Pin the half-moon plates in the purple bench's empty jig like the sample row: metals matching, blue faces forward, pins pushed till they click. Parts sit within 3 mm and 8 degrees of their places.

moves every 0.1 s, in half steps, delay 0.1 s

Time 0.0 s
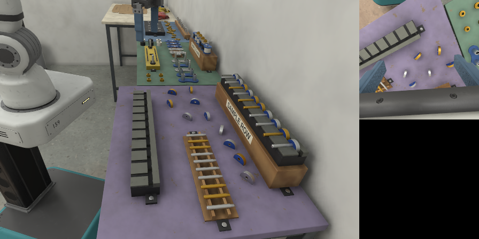C535 R481545426501600500524500597110e395455407

hold
R510500493499500498500
R529502481499502494500
R554502464496504488500
R575504449495506482500
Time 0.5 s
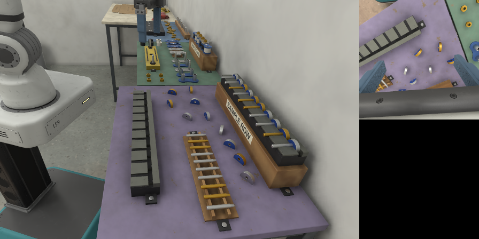C535 R484545424503600500525500597110e396455407

R588504440494506479500
R591504436493508477500
R593502435492508475500
R591502436492508475500
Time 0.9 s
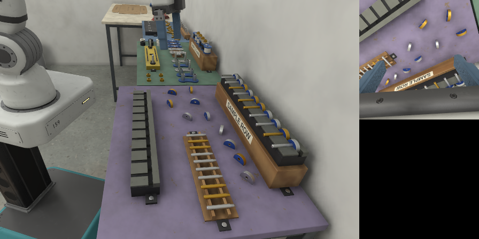C535 R502546412517598495530500596110e403456407

R578502445492506479500
R558502460495504487500
R535500476496502493500
R515498490
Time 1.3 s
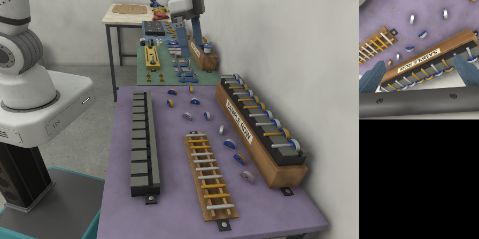C535 R516546402528595491533499594110e412457406

hold
hold
hold
R501520497501496502460
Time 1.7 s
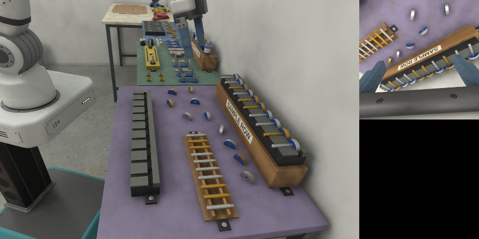C535 R517546402529595490533500594110e413458406

R503544496504492507460
R504574494505486515460
R505594493505480520460
R504604491505476524460
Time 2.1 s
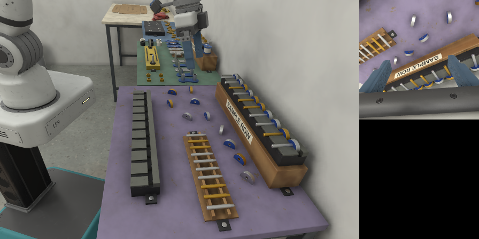C535 R517556401523597494526500596086e418459406

R504606491505474524460
R504604491505476524460
R502600490503478523460
R502580490502484517500
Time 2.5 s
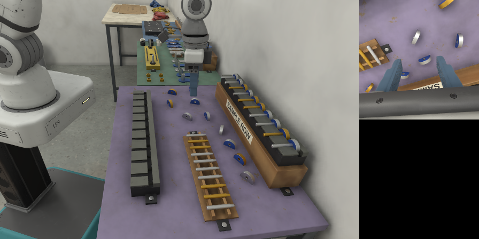C535 R519578399507600500510500600050e435466404

R502556495501488511500
R501526497
hold
hold
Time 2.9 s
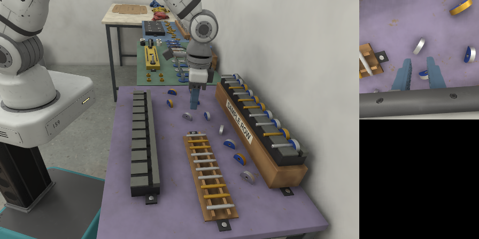C535 R519588398500600500502500600024e445472402

hold
hold
R492508502500532500500
R485518501500564500500
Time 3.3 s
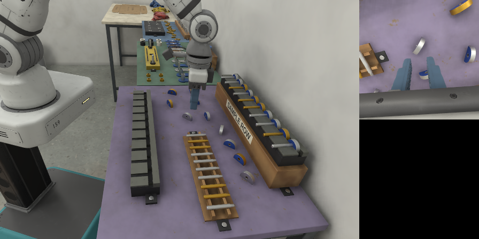C535 R519588398500600500504500600024e445472402

R483526502500584500500
R487528500500584500500
R489532501498560501500
R494534501500530500476
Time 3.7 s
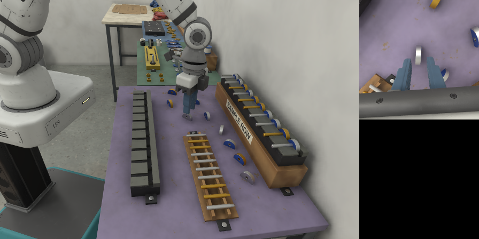C535 R516593398500600500556500583024e446473402

R498524501
hold
R500500500
hold
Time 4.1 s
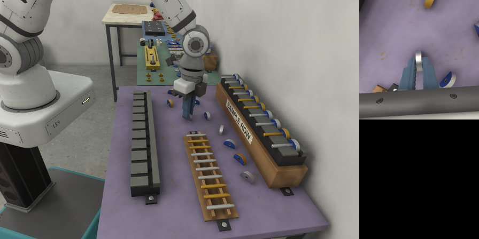C535 R515597398500600500561499579009e448474402

hold
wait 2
R500478500500498500500
R498454496500492500500
R494430479500464500500
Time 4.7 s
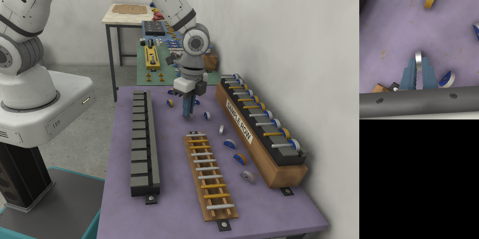C535 R516595398500600500560499580009e447474402

R485428456500432500500
R476446431500410500500
R470472414500404500500
R468492406500400500500
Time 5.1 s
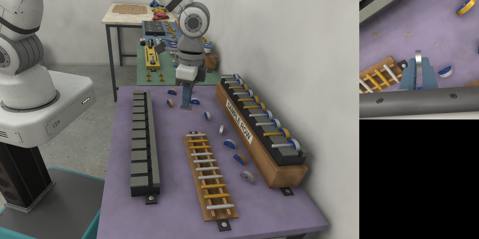C535 R512582388500600500517500599009e439468399

R467500404500400500500
R467500404500398500500
R467500404500398500500
R467500404500398500500
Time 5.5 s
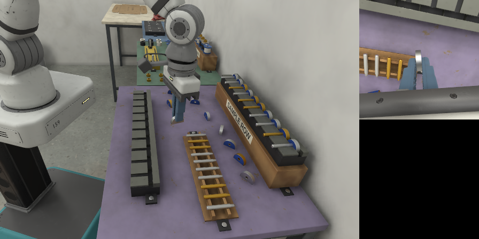C535 R506582369500600501450499587009e435467392

R466500405499400498500
R467500404499400498500
R467500404499400498500
R467502404500404500500
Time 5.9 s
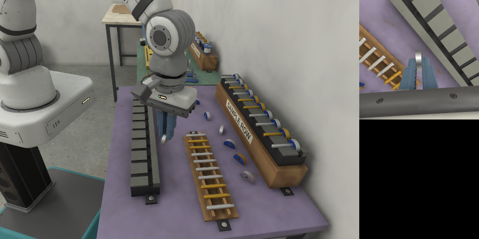C535 R499582349500600501406500534009e433468384

R467504409500414500500
R475512428500444500500
R483518453500474500500
R493514477
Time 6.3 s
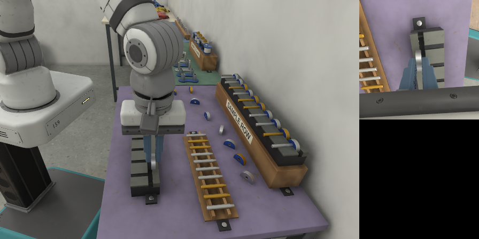C535 R494584333500600501401500486009e432470376

R498504492497498499500
R500500500
hold
hold
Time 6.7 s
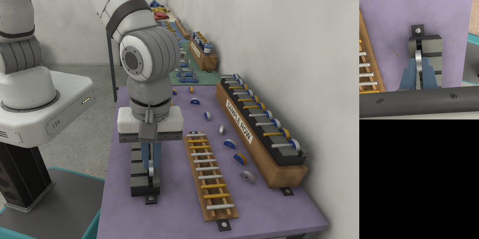C535 R493585331500600500401500484009e433471374

R497506499
R493512499
R493516499
R497512499
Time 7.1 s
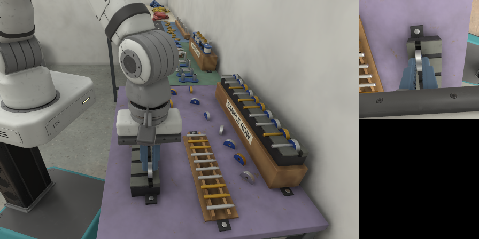C535 R493587330500600500401500484009e433471374

R503508501
R504504500
R504504500
R503508501
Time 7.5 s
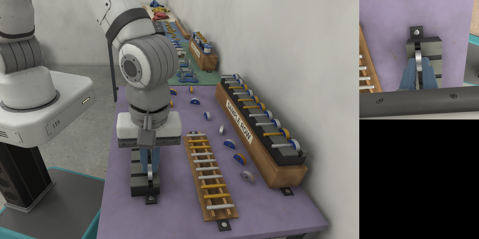C535 R493588330500600500401500484009e434472373

R501510502
R500508500
R500510500
R498512501503498501510
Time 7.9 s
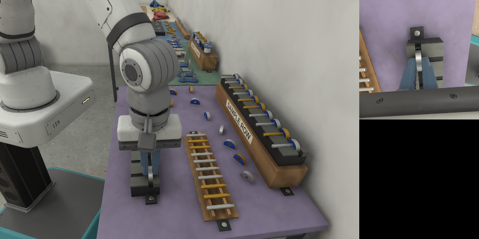C535 R493590330500600500401500484009e434472373

R499506503500498500507
R499504503500500500500
hold
R501502502503500501509
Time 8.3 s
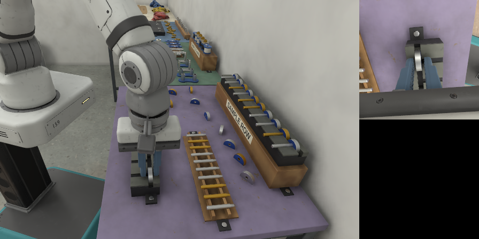C535 R493591330500600500401500484015e435472372

R501488511
R503472528
R506472562500496500500
R507486593500492500500
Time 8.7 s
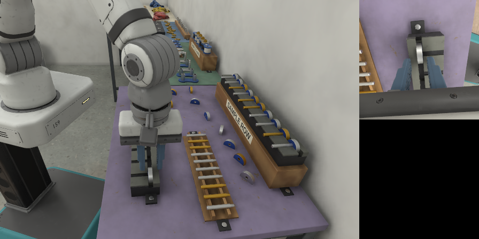C535 R493587334500600501401500483025e434471374

R510498614500490500500
R510500618500490500500
R509498616500490500500
R508498614500488500500
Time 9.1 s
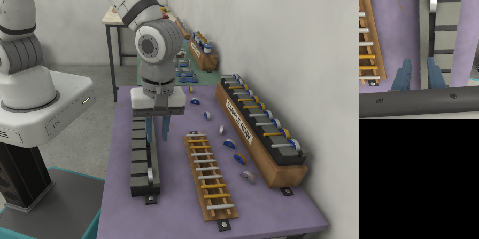C535 R495587356500600500403500477025e432467384

R509498616500488500500
R511500615502488499500
R511500615502490499500
R511500615502490499500
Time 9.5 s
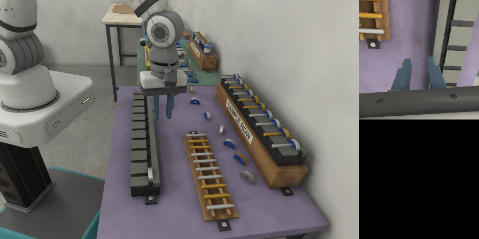C535 R497587380500600500405500469025e431465395

R509498616500488500500
R509498616501488502500
R510500614503490501500
R510502609502490499500
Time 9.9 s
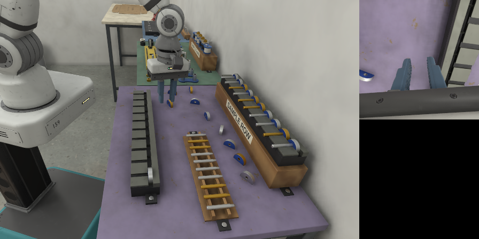C535 R498586403500600499408499462025e431464404

R508504588
R506506562500496500500
R505504531
R501502511
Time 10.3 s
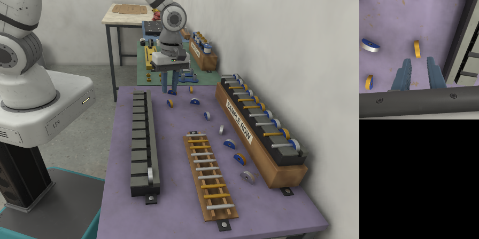C535 R500587420500600499409500458025e432465411

hold
hold
hold
R503520492502496499500
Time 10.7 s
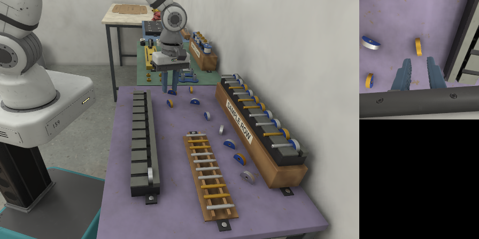C535 R500587420500600500409500458025e433465412

R504540487502492499500
R504550487
R503542492
R500524496
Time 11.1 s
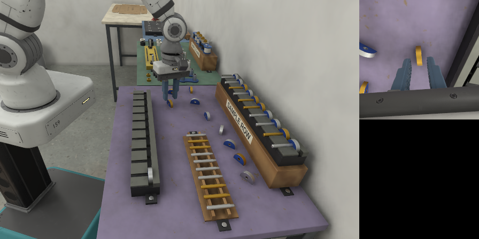C535 R500595418500600501411500455025e437467411

hold
R500500500
R498498501500498500475
hold
hold
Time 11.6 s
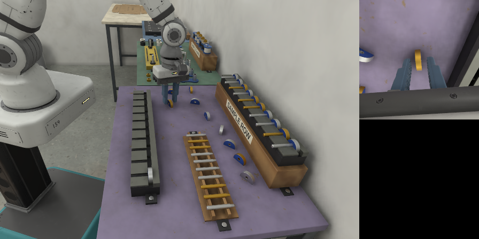C535 R500597418500600501411500454025e439469411

R500500500
hold
hold
hold
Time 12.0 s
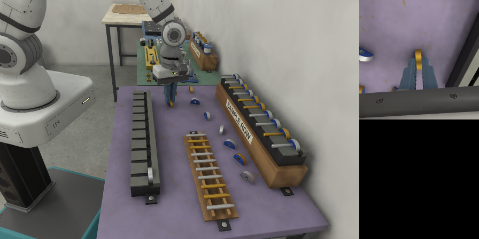C535 R500597418500600501411500454009e439468411

hold
R500478500
R500454496500502500500
R498430474500506500500
R493428450500508500500
R489448420500510500500
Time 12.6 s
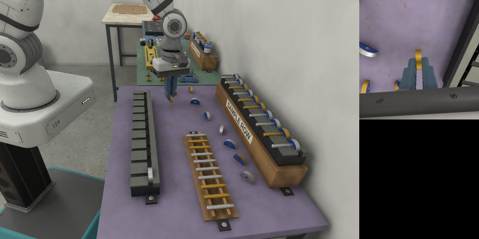C535 R500589416500600500411500455009e434466410

R486474402498512501500
R485494391498514501500
R486500388500514500500
R483500387500514500500
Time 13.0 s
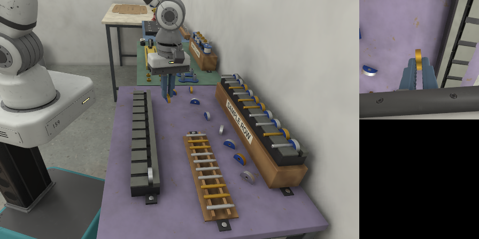C535 R498582398500600500407500463009e428463403

R483500387498512501500
R484500389498512501500
R487502390498514501500
R486502388500514500500
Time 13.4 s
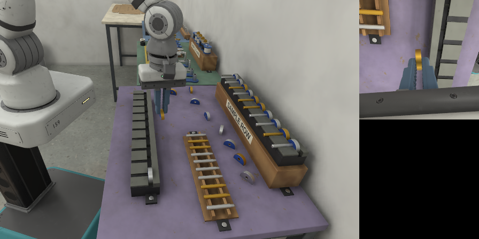C535 R495582375500600501404500471009e427463394

R486502388500512500500
R484502389498512501500
R486504397498510501500
R491512420497506499500
